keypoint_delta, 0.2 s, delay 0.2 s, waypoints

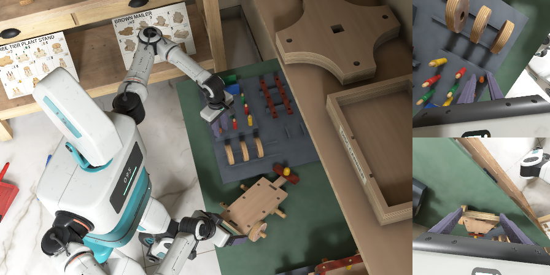R -108 1501 696, 35 86 38, -74 0 67, 110. L -133 1539 1116, 0 100 1, -68 0 -74, 32. Base. Camera 1587, -10 81 57, 99 12 0

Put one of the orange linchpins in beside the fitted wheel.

R500500500492499507507500493 L500499501520500522477501475 B500500500
